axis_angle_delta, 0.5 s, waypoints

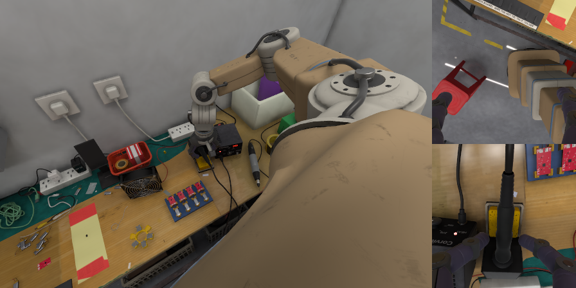R 359 -409 86, 11 -8 -99, 57 82 0, 36, tips 0 -27 146, 0 26 147. L 279 284 339, 0 0 -100, 0 -100 0, 126, tips 0 75 146, 0 -74 147. Base. Head -55 50. Camera 61 -64 689, 37 -53 -77, -82 -57 0

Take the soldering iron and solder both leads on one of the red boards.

right position: 0.0 0.0 0.0; rotation: -0.39 0.42 0.82 0.6; gripper: 2.3; thumb: 0.0 0.8 0.0; index: 0.0 -0.6 0.0
left position: 0.0 -0.1 0.0; rotation: -0.34 -0.93 -0.11 0.1
base: 0.0 0.0 0.0
head: 0.3 0.0
